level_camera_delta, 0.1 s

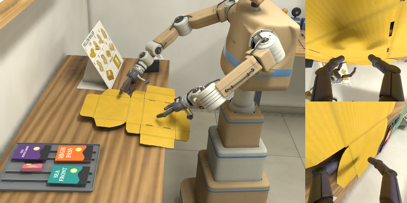R -124 998 1844, -49 61 -62, -12 -75 -64, 60, tips 0 -39 146, 0 38 146. L 82 1003 1687, -68 62 39, -47 4 -88, 60, tips 0 39 146, 0 -38 147. Base. Camera 1048, 2 49 87, 100 -3 0

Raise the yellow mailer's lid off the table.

R500500500500500500499t500500500i500501500 L495518500498498506501t500500500i500500500 B500500500
